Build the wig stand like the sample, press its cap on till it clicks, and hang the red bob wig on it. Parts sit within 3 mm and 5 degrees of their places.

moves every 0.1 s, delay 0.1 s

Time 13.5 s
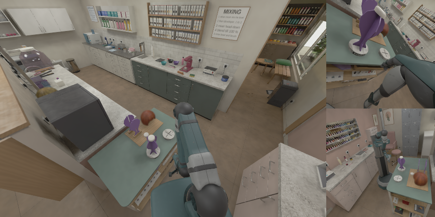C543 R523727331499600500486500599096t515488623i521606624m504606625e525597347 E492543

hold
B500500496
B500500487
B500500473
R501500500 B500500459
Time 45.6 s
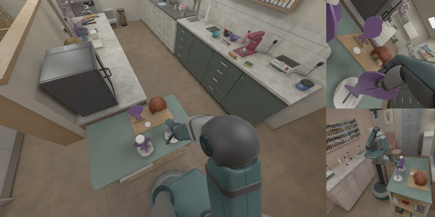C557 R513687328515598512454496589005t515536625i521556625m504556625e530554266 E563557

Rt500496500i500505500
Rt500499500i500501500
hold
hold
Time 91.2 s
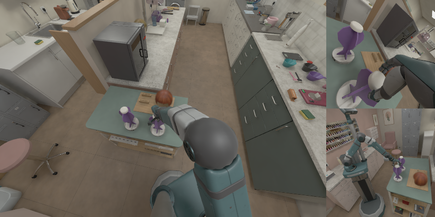C557 R486675346500600501463500593067t515506624i521587625m504587626e522556266 E563557

R501487500t500512500i500488500m500488500
R502485501499500500500t500512500i500488500m500488500
R502490501t500511500i500488500m500487500
R501497500499501500500t500510500i500488500m500487500
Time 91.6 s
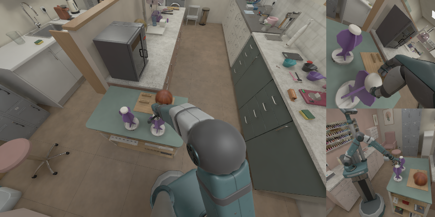C557 R487670346500600500463500593044t515517624i521576625m505576626e523554264 E563557

R500500500t500509500i500488500m500487500
Rt500510500i500492500m500494499
Rt500509500i500494500m500495499
Rt500504499i500496499m500497499
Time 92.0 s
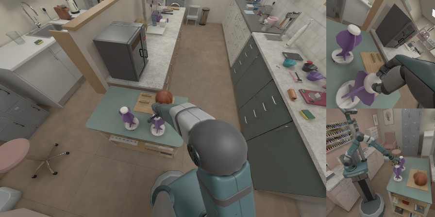C557 R487670346500600499464501593020t515528625i521563626m505563625e523554263 E563557

Rt501515495i500487496m500491498
Rt500504500i500495500m500496500
Rt500501501m500497501
Rt499497502i500501502m500497501
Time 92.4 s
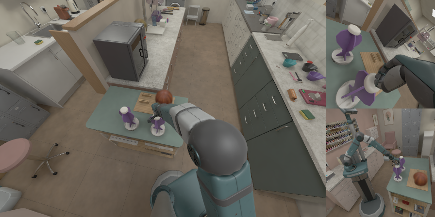C557 R487670346500600499464501593003t516538623i521555624m505557624e523554263 E563557

Rt500502501i500496501
Rt500504500i500495500m500495500
Rt500505500i500495499m500496500
Rt500505500i500497499
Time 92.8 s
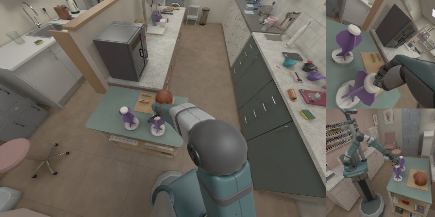C557 R487670346500600499464501593000t515538624i521552626m505553625e523554263 E563557

R500502500t500504500
R500505500t501512496i499491497m500496498
R500508500t503527487i498481491m500491495
R501510500t504531483i498478488m500489494
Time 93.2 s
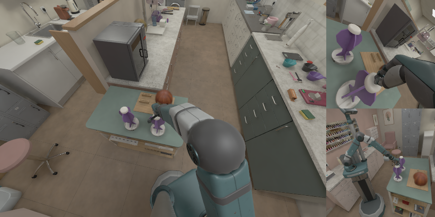C557 R487671346500600499464501593000t515542624i521551626m505550625e523554264 E563557

R501512499t505531483i498478488
R501515499t507535478i497474485m502489494
R501518498
R502519498i497476486m503490494
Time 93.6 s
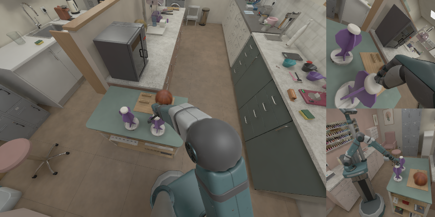C557 R486672348499600501464499593000t513546622i521547624m503547623e522555266 E563557

R502520497
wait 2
Rt508532480
R502517496
R502507496
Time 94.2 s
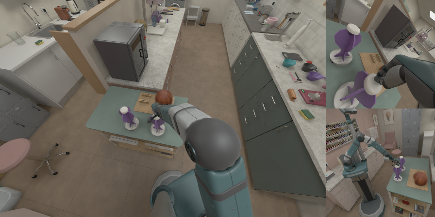C557 R486672348499600501464498593000t513547622i521546624m503547623e522556266 E563557

R502495496t508531482i497479488m502491495
R501488497t505516492i499492495m501500498
R502482500501499499500t503487502i501517502m500521503
R511482504503497497500t502465504i500531502m500535503
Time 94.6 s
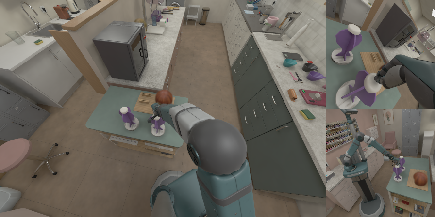C557 R487669346500600499464501593000t514547622i522548625m504548624e523553263 E563557

R520485509505495495500t501463504i499531501m499529502
R527489512508493493500t500470501i498525499m501518499
R530492512510491491500m501508499
R529496510511490490500t500494499m501505499
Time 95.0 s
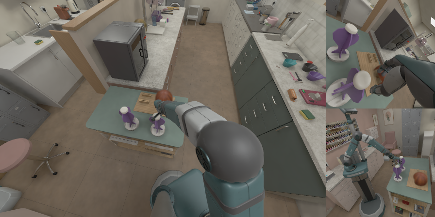C557 R494663349507600507458497590051t515514625i522580626m503580626e527550261 E563557

R527498509512490490500i500502500
R525502509512490489500
R524504508512491489500
R522506507512491489500
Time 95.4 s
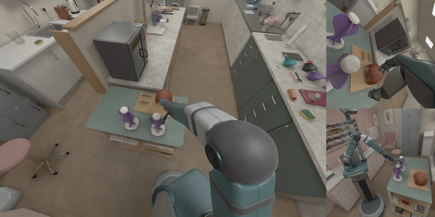C557 R506662354519595525444490582062t515508624i521586625m504585625e530550261 E563557

R521507507512492488500
R520509507512492488500
R519511507512493488500
R518512507512493488500
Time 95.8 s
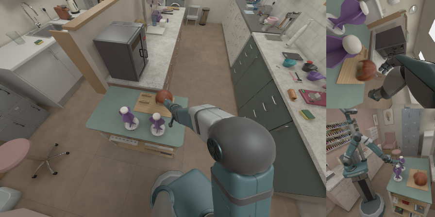C557 R515664358530584544432487572063t515508624i521586625m504585625e532552264 E563557

R517513507512493487500
R517514508512494487500
R516516508512495487500
R515517509512495487500
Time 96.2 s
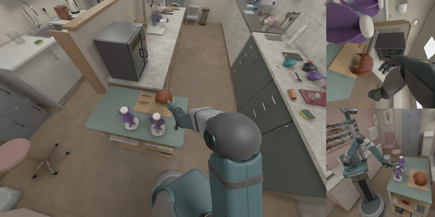C557 R522669362539569561423489562063t515508624i521586625m504585625e534557270 E563557

R515517510512496486500
R515517512512496486500
R515518515512497487500
R515518516512498488500
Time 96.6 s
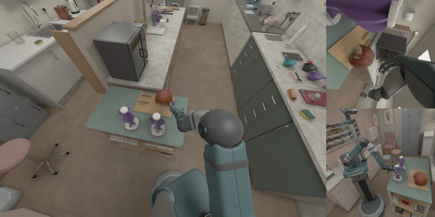C557 R529676367546548574417494555063t515508624i521586625m504585625e535568278 E563557

R515516517510499489500
R511511514507500491500
R507506509505500495500
R504503504503500498500
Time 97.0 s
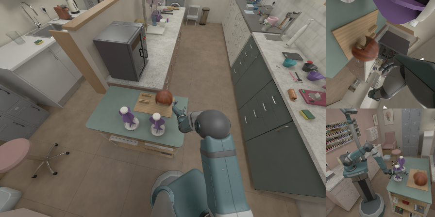C557 R535681374551529581415500553063t515508624i521586625m504585625e536580285 E563557

hold
hold
R500499500
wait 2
R500502500
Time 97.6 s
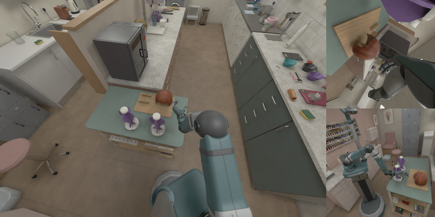C557 R536682375552526581415501553063t515508624i521586625m504585625e537582286 E563557

R500508500e500508500
R500516500e500516500
R500523499e500523501
R500524500e500524501
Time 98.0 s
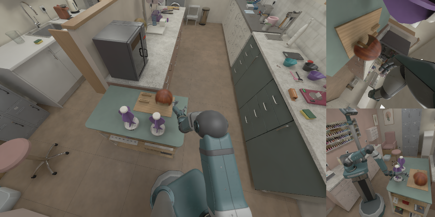C557 R536683375552526581415501553063t515508624i521586625m504585625e537582286 E563557

R500524500e500524501
R500522499e500522500
R500521499e500521500
R500520500e500520500
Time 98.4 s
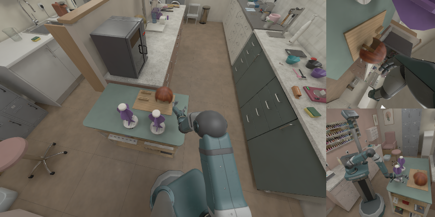C557 R536684375552526582415501553063t515508624i521586625m504585625e537583287 E563557

R500515500e500515498
Re500508498
hold
hold
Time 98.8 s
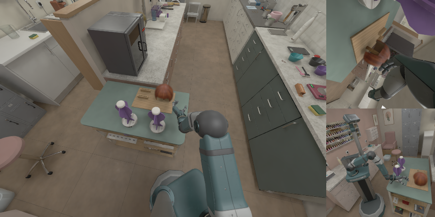C557 R536682375552526581415501553063t515508624i521586625m504585625e537582286 E563557

hold
hold
R496506502500499500500
R490514505500498500500
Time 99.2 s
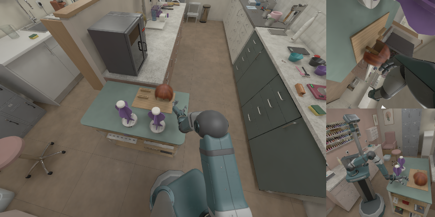C557 R536682375552526582415500553063t515508624i521586625m504585625e537582286 E563557

R482525510500497500500
R476532513500496500500
R474531513500496500500
R477526512500497500500
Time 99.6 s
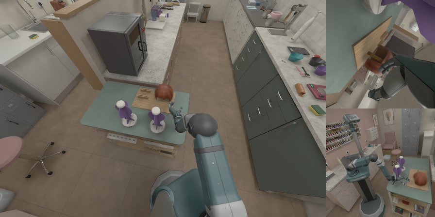C557 R528693380548526584413501550063t515508624i521586625m504585625e533592289 E563557

R482518509500497501500
R488511506
R493505503500499500500
hold
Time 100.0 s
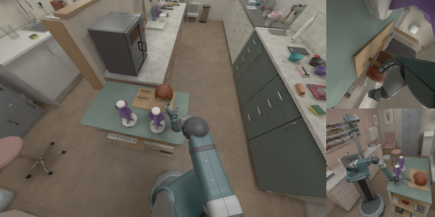C557 R521700384545526585412500547063t515508624i521586625m504585625e530601291 E563557

hold
hold
R496500504
R492500509500499500500
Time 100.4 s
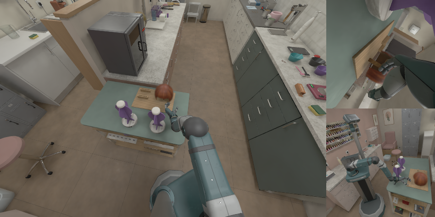C557 R521700384545526585412500547063t515508624i521586625m504585625e530602291 E563557

R489501513
R489502516500499500500
R491503517
R492503518
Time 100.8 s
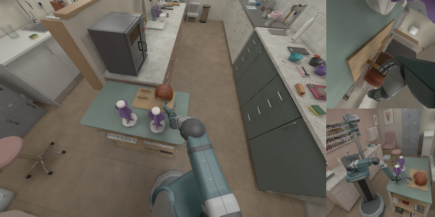C557 R517701390544526586411500545063t515508624i521586625m504585625e528605291 E563557

R495503518
R497503519
R501505519
R503505519500501500500t500506500i500494500m500494500
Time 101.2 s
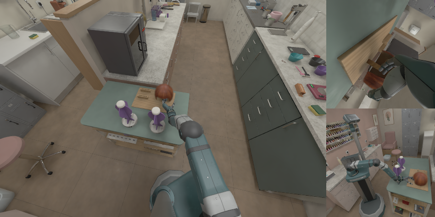C557 R515703399544526586411500545063t515508624i521586625m504585625e528612291 E563557

R504505518500501501500t500512500i500487500m500488500
R505505517500501501500t500512500m500488500
R505504515500501500500t500511500i500489500m500489500
R504503511t500503500i500495500m500495500
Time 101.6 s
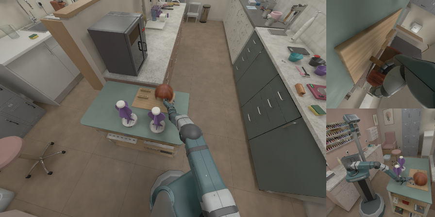C557 R518705406545526585412500547040t515519624i521574625m504574625e530620292 E563557

R502501505t500503500i500497500m500497500
R501500501500500500500t500499500m499500500
Rt500505499i500497500m500498500
Rt500505500i500496500m500496500
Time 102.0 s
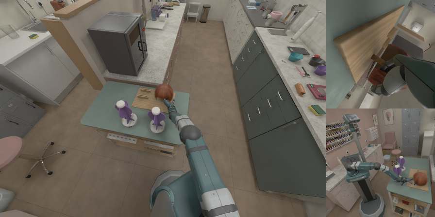C557 R518705409546526585412500548033t515522625i521570625m504570625e530624291 E563557

Ri500495500m500495500
Rt500504500i500495500m500495500
Rt500504500i500495500m500495500
Rt500504500i500495500m500495500
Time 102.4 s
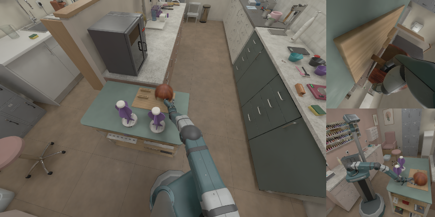C557 R518705409546526585412500548022t515527624i521564625m504564625e530624291 E563557

Rt500504500i500495500m500495500
Rt500504500i500495500m500495500
Rt500504500i500495500m500495500
Rt500504500i500495500m500495500
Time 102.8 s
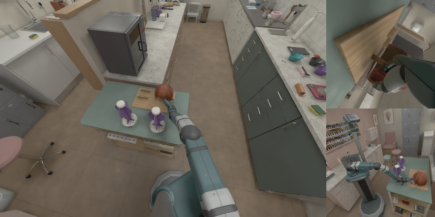C557 R518705409546526585412500548011t516532624i521558626m504558625e530624291 E563557

Rt500505500i500495500m500495500
Rt499505500i500494500m500495500
Rt500501500i500498500m500499500
R500500500t500506498i499495498m500499499
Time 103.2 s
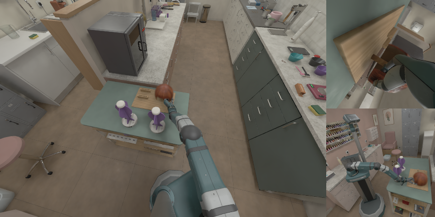C557 R518705409546526585412500548004t515535625i522555627m504553625e530624291 E563557

Rt501512495i499491495m500498498
Rt502518493i499492495m500497497
Rm500497498
Rt501516495i499488495m500496499
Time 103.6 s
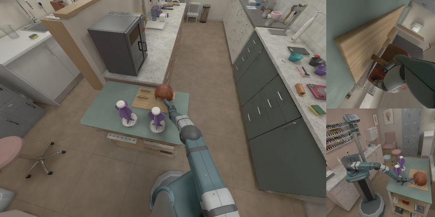C557 R518706409546526585412500548001t516537624i521554626m504552624e530624291 E563557

Rm501495499
hold
Ri498487495
hold
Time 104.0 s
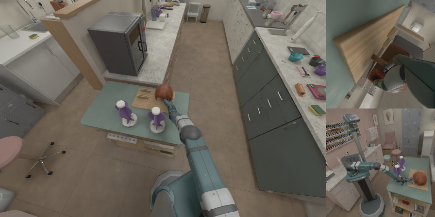C557 R518705409546526585412500548000t516537624i521553626m505551625e530624291 E563557

R500498500501500501500
R500494499503501504500
R500486499507501507500
R500477499510501510500
R500471499511501511500i500490496m500493497
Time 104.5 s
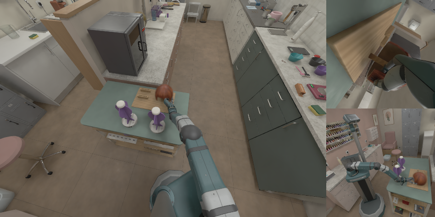C557 R518703408545525586413493548000t514537624i520552625m505553625e530623291 E563557

R500467500510501510500
R500464500507500507500t507516495i500494498m500488494
R500460499504500504500
R501456499
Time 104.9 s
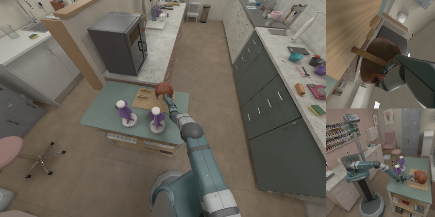C557 R518689408543519588415475547001t511537624i521549625m505556627e531615292 E563557

R501454500t508516494
R501454499
R502456495
R504455488
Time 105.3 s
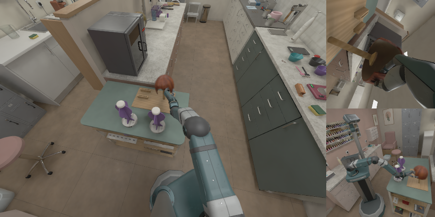C557 R518670408543519588416473547001t512537624i521550625m505555627e531598290 E563557

R506453479t508516495m500488494
R508451473
R509451470500501501500
R510452469
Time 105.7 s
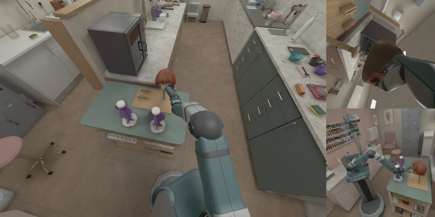C557 R520651400543519588416474547001t513536624i521550625m504555626e532578283 E563557

R510453468
R510453468
R510454468
R510454468500501500500
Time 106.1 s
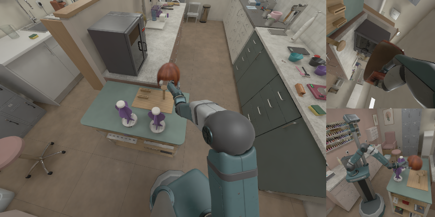C557 R523631386544519588416473547000t514536624i521550625m504554626e535557270 E563557

R509453468
R508456470t508517494i500494497m501490494
R507461474
R506470481
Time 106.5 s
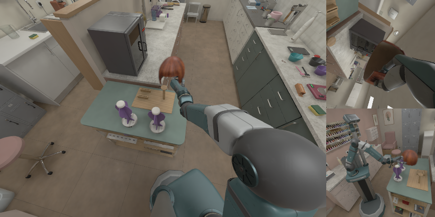C557 R526612373544519588416473548000t514536624i521550625m504553626e538542252 E563557

R504479487
R503488492
R502495497
R501498500500500501500
